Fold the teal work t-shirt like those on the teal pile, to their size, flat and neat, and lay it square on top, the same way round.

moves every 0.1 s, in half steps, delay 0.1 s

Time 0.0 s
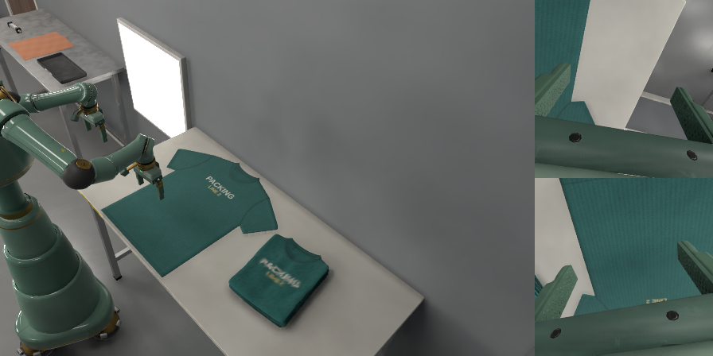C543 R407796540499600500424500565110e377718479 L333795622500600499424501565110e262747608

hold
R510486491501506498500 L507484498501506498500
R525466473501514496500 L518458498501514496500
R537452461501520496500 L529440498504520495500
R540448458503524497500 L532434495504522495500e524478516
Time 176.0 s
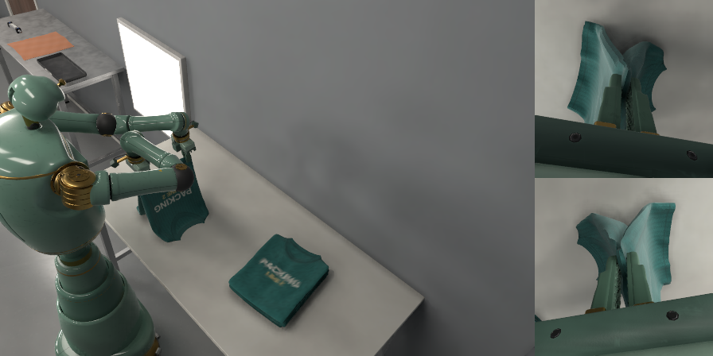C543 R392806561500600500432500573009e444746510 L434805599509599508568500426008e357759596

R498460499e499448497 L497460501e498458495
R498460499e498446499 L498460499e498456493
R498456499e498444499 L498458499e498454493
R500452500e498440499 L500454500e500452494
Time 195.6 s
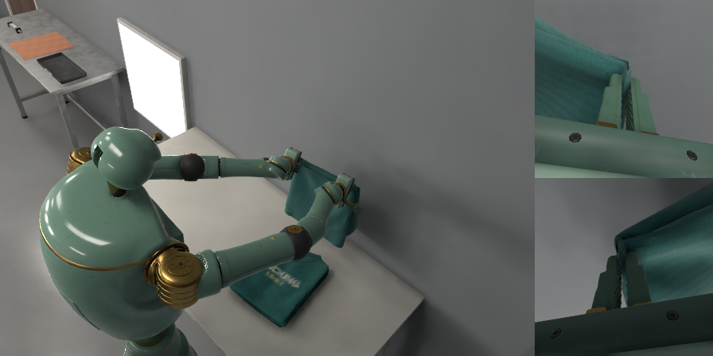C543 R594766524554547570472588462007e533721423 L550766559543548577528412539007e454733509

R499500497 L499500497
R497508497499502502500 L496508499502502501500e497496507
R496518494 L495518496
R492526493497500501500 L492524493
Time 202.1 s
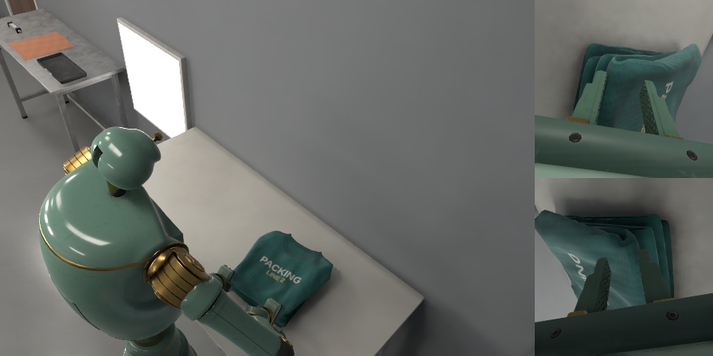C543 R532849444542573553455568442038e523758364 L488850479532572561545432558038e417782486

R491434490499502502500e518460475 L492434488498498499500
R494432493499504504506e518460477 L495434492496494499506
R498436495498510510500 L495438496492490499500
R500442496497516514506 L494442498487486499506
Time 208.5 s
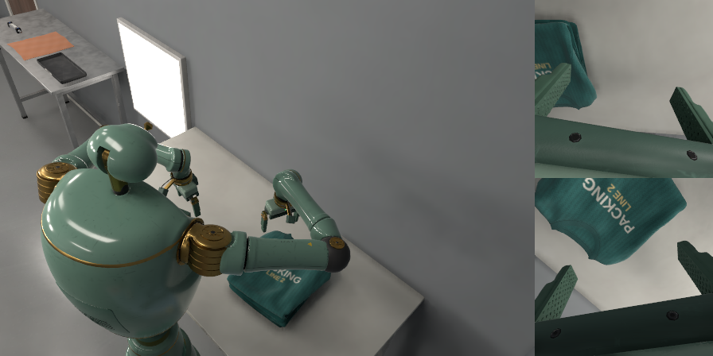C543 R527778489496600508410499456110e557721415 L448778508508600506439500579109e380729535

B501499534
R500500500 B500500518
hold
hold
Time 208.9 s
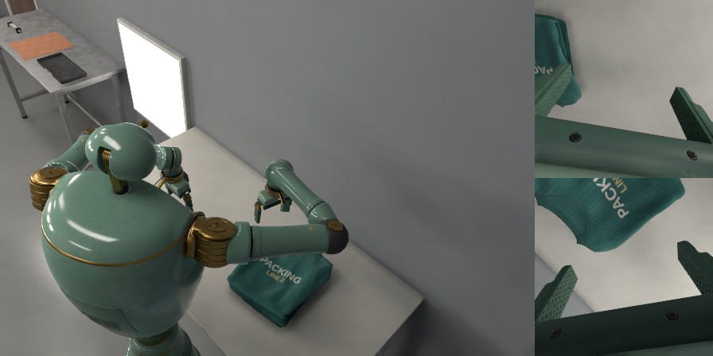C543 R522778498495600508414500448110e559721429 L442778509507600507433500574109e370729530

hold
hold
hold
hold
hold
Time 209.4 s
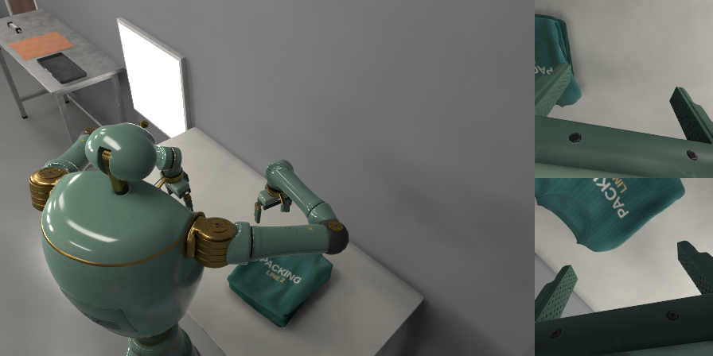C543 R522778498495600508414500449110e559721429 L442778509507600507433500574109e370729530

R500506500e500508500 L501506498e500490504
R500518500e500520500 L500518500e501484509
R500530500e500534500 L500530500e502490511
R500540500e502544501 L500540500e503502510
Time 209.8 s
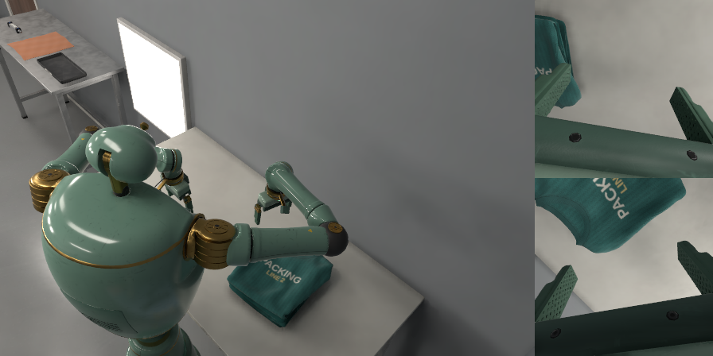C543 R522781498495600508414500449110e558723429 L442781509507600507433500574109e370728531

R498550499e502550501 L500548500e503514508
R498554499e500552500 L498554499e503520508
R500550500e502550501 L499550497e504524506
R500546500e502548501 L500546500e504526506
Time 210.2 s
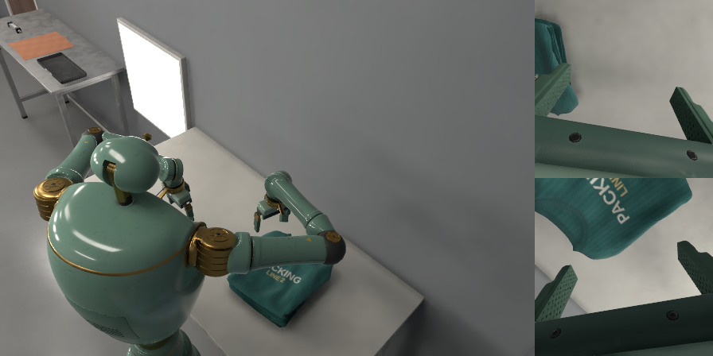C543 R522791498495600508414500449110e559733429 L442792509507600507433500574109e371730533

R501542498e502544501 L500542500e504526506
R499542497e502544501 L500540500e504526506
R498542499e501544503 L499542497e504528506
R500542500e501542503 L500542500e504526506
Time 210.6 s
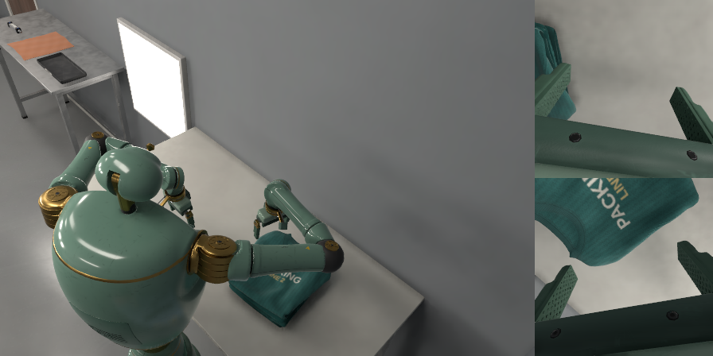C543 R522801497495600508414500449110e559742429 L442801509507600507433500574109e372736534

R500538500e503540503 L500538500e504524506
R500540500e504542501 L500538500e504526506
R500538500e503542503 L499538497e504528506
R500538500e504540501 L500538500e506526507
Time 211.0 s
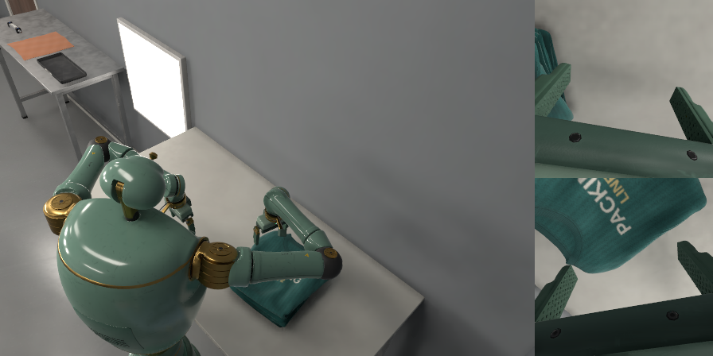C543 R522809498495600508414500449110e560751430 L442809509507600507432500574109e373741536

R499540497e504544501 L498540499e506526507
R499544497e504546501 L500542500e506526507
R500540500e503544503 L501540498e508524507
R500538500e503542503 L500540500e508522507
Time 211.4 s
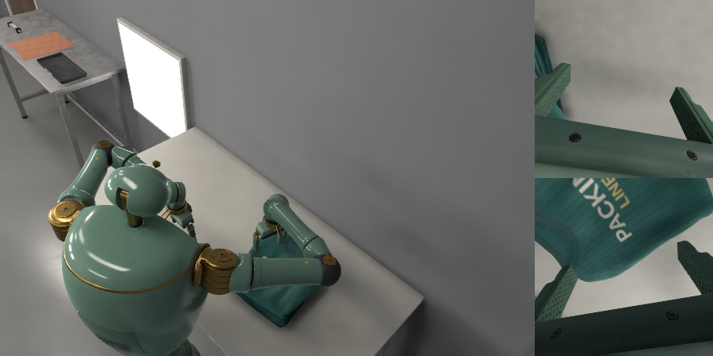C543 R522818498495600508414500449110e560760430 L442818509507600507432500574109e374747537

R500534500e504540501 L499536497e508516507
R499526497e506536502 L499526497e509508505
R499514497e504524501 L501512498e507496503
Le504490501
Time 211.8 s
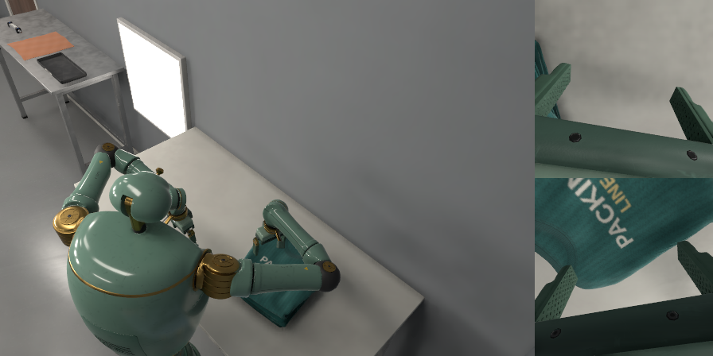C543 R522824497495600508414500449110e561768430 L442824509507599507432500574109e376750538

R500498500
hold
hold
hold
R506500500500494500500
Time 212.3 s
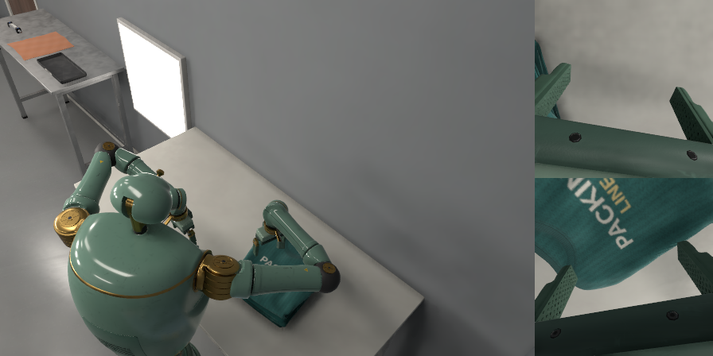C543 R522824497495600508414500449110e561770430 L442824509507599507432500574109e377749538

R514502501500488500500 L498500499
R525502503501480498500
R532504506499474497500
R538506506499468497500
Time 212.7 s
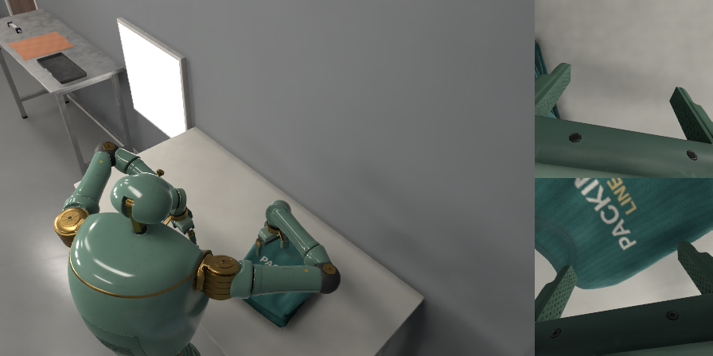C543 R525825498495600508419500442110e561770429 L442824509507600507432500574109e376749538

R543508506499466497496
R546508507501464498500
R548508508501464498500
R548510508501462496500
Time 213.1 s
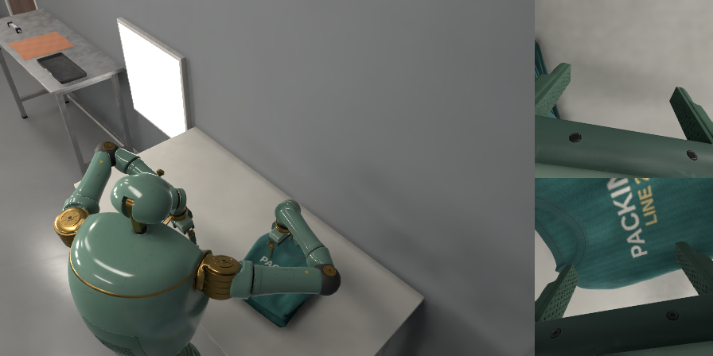C543 R534826500494600506435500424106e562770428 L442824509507600507432500574109e376749539

R546510507501462496500
R546510507500462496500
R546510507500462496497
R546512507501462496500
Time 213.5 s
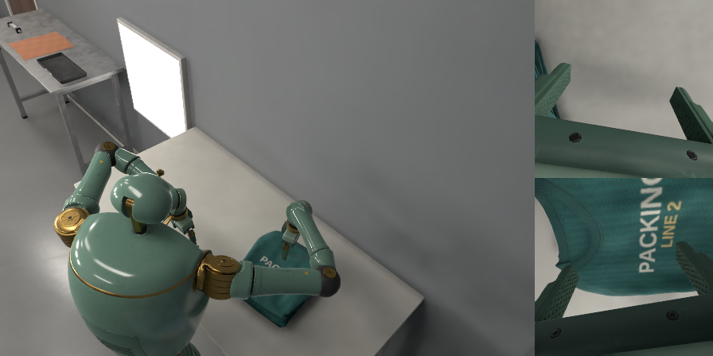C543 R544828501494600504458501409106e561771428 L442824509507600507432500574109e376749539

R546512507501462498497
R548512508499464497500
R548512508500464496500
R546514507501462496500
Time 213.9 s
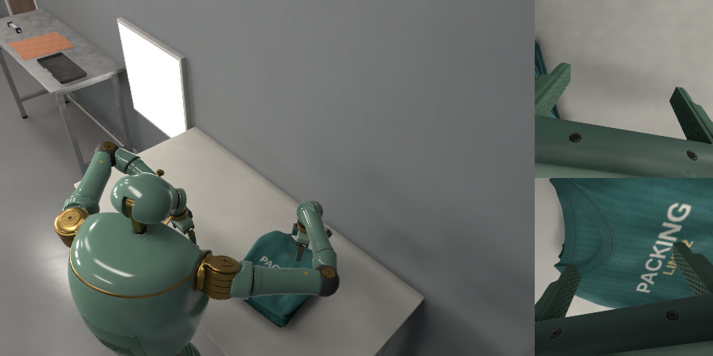C543 R554831503494600503484502401101e561773430 L442824509507600507432500574109e376749539

R546514507501462496500
R546514507501462498500
R546514507499462497497
R546516507500462496500
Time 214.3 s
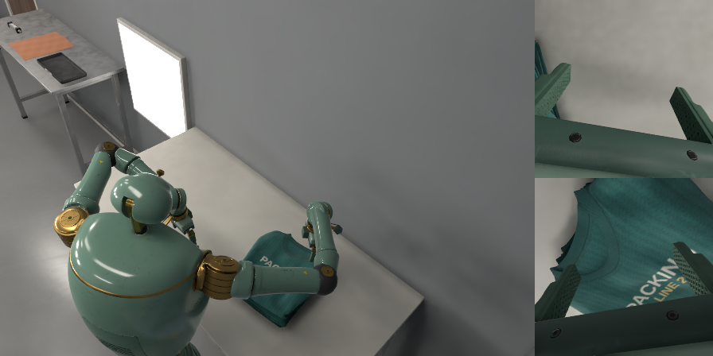C543 R564834505495600502512502401101e560775432 L442824509507600507432500574109e376749539

R548516508501462496500
R548518508501464496500
R548520510501464496500
R548520510501462496500
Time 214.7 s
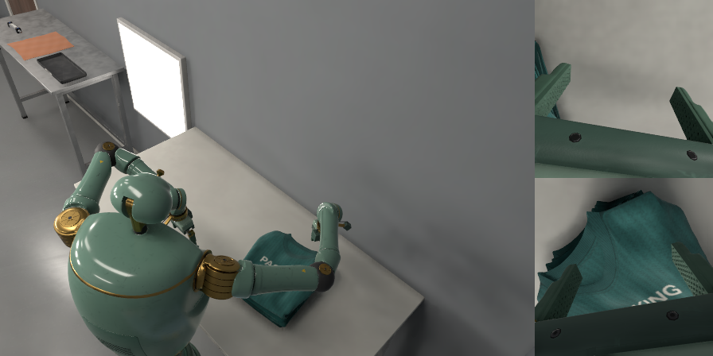C543 R574838507496600500538502408098e559778436 L442824509507600507432500574109e376749539

R546520507500462496496
R546520507500462496500
R546522509501464496500
R542520508501468496500
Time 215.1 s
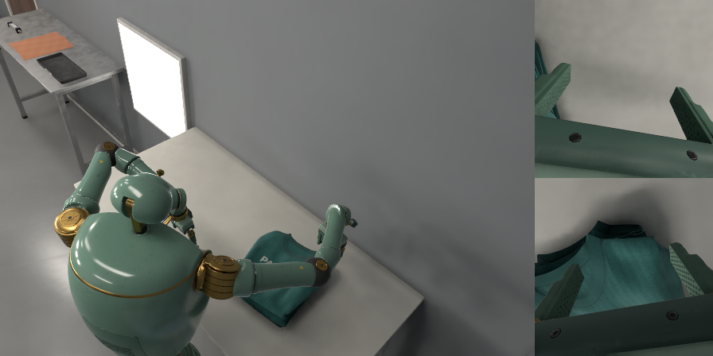C543 R584842508498600500562501421094e556780443 L442824509507600507432500574109e376749539

R536516507501472496500
R528512506501478496500
R519510505501484498500
R512504502501492498500
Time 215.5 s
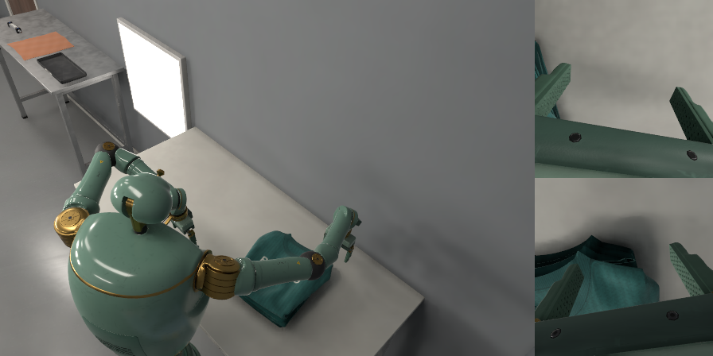C543 R591846510499600500577501436094e553781449 L442824509507600507432500574109e376749539

hold
hold
hold
hold
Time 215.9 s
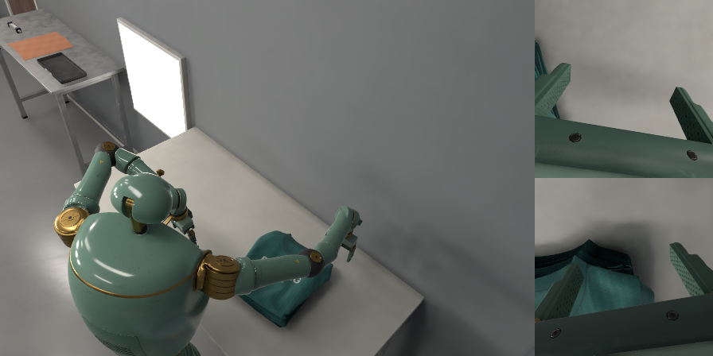C543 R593847510500600500579500439094e552781451 L442824509507600507432500574109e376749539

hold
R497500501
hold
hold
R500498500
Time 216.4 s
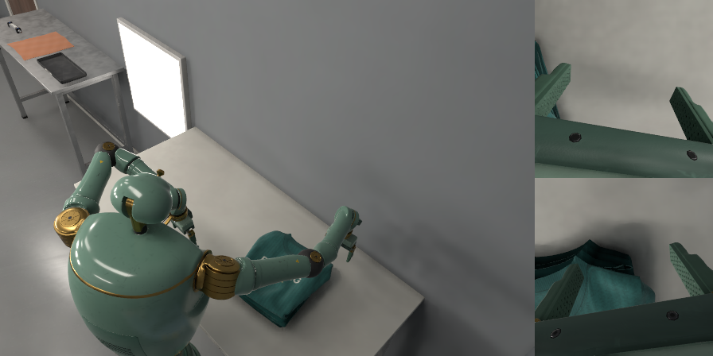C543 R593847511500600500579500439094e552781451 L442824509507600507432500574109e376749539

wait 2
R494500493
R489500489500500500495
R483498483
R478498481
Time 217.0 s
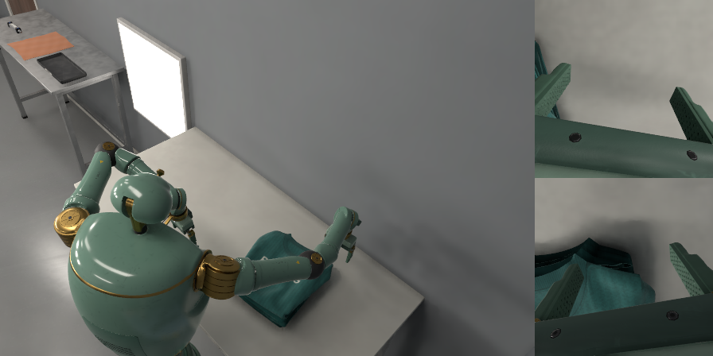C543 R592847510500600500579500439089e553782449 L442824509507600507432500574109e376749539

R475500477
R475500477500498500496
R476500478e512492464
R476500478
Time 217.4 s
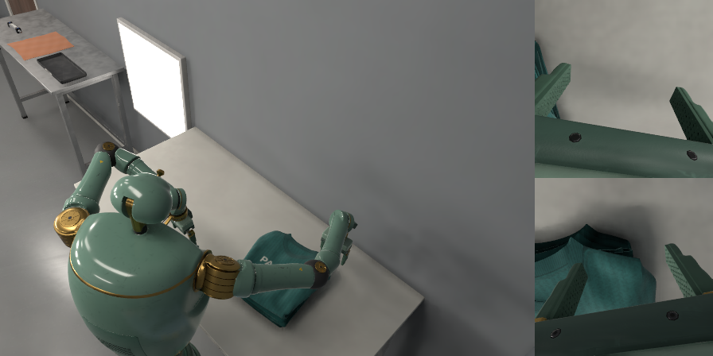C543 R587847505500600500579500439085e556782440 L442824509507600507432500574109e376749539

R476502478
R476508478
R480512479
R482516480
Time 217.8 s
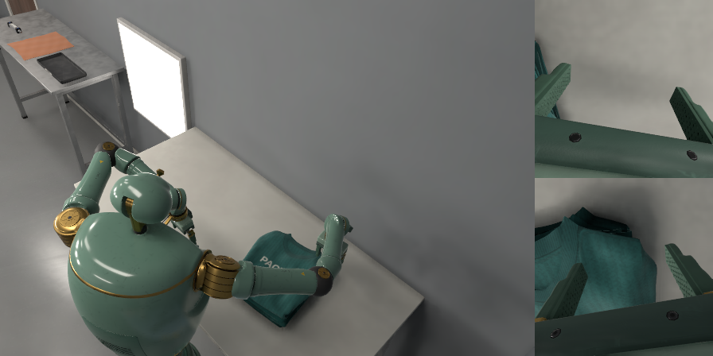C543 R582848501500600500580500439085e558781433 L442824509507600507432500574109e376749538

R488522487
R492526493
R497524497
R498518499
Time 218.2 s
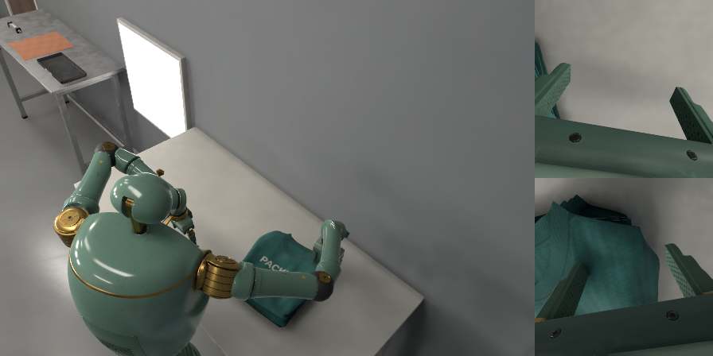C543 R579853498500600500579500439085e558782431 L442824509507600507432500574109e376749538

R498510499
hold
hold
hold
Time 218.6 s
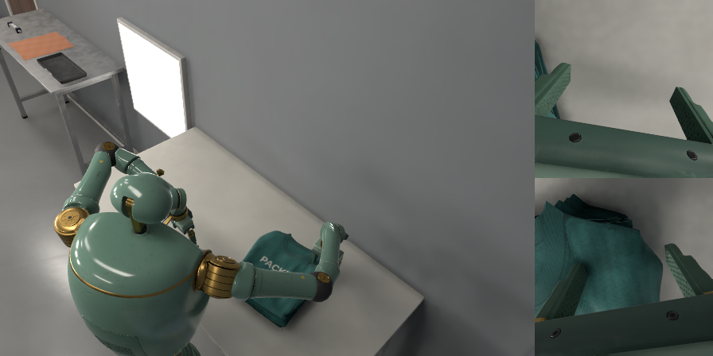C543 R579855498500600500579500439085e558783431 L442824509507600507432500574109e376749538

R497498501500500500492
R494500504500500500484
R493502506
R493502506500500500490
R493500506500500500490
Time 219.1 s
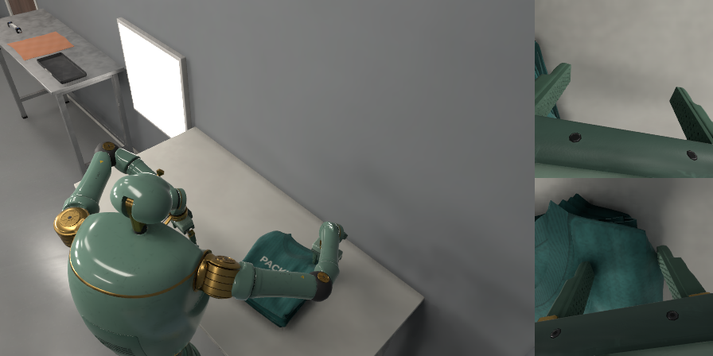C543 R578856499500600500580500439059e558783431 L442824509507600507432500574109e376749538

R492498505500500500493
R492498505
R492500505500500500492
R492500503
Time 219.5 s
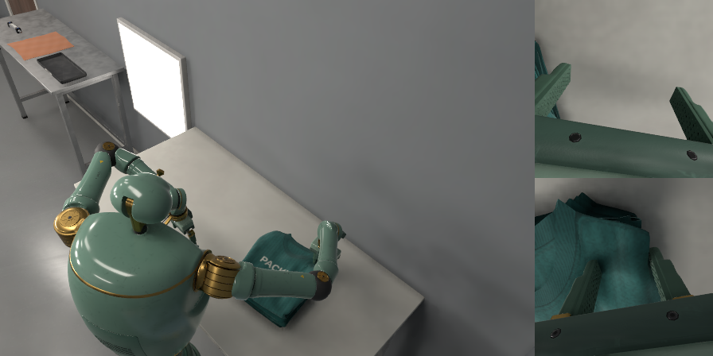C543 R577856500500600500579500439044e557784432 L442824509507600507432500574109e376749538

R492500503500500500492
R492498505
R492498505500500500492
R493500506
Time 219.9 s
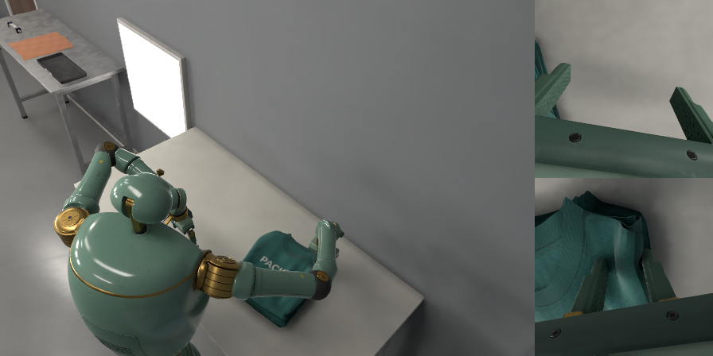C543 R575856501500600500579500439028e557784433 L442824509507600507432500574109e376749538

R494500504
hold
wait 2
R498496499
R498492499500500500495
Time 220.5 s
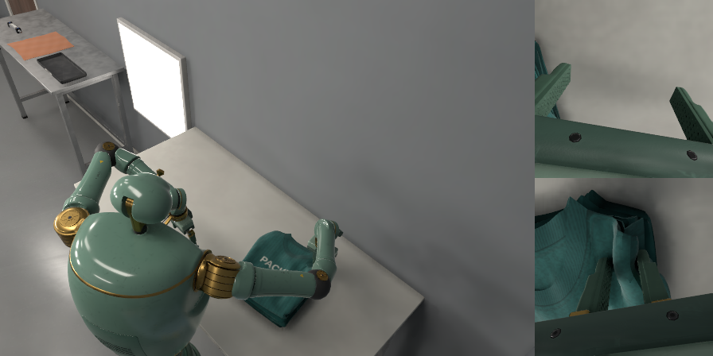C543 R574856502500600500579500439028e557784434 L442824509507600507432500574109e376749538

R497488501
R497486501500500500492
R497488501
R497490501500500500494
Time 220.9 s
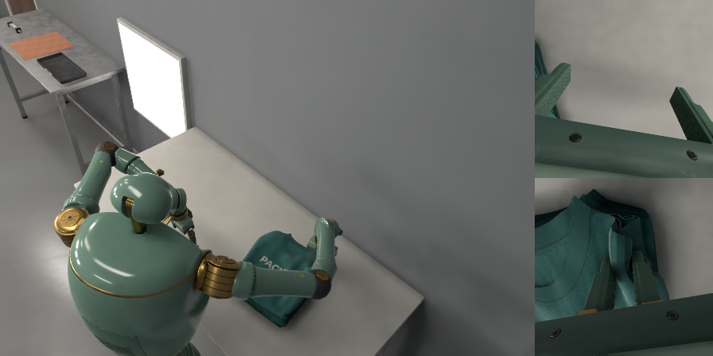C543 R574854502500600500579500439019e557784433 L442824509507600507432500574109e376749538

R499492502
R500492500500500500495
hold
R500496500
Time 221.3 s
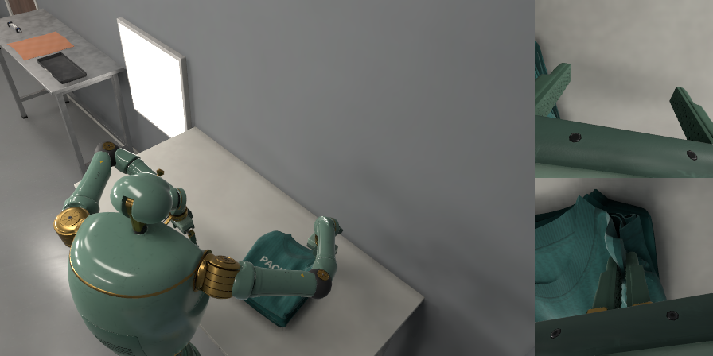C543 R574852502500600500579500439007e557783433 L442824509507600507432500574109e376749538

hold
R498498499
hold
hold
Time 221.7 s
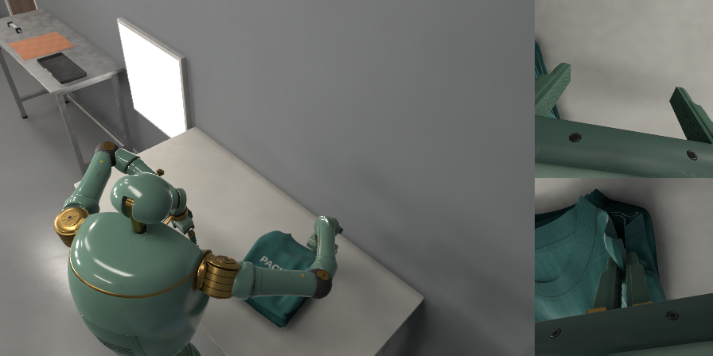C543 R574852502500600500579500439007e557783433 L442824509507600507432500574109e376749538

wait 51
R500494500
R500490500
R500484500
R499478497
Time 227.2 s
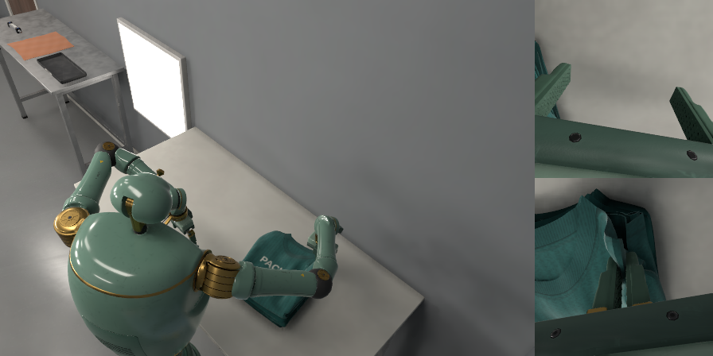C543 R574851502500600500579500439007e558782433 L442824509507600507432500574109e376749538

R499474497
R501476498
R500482500
R499486502
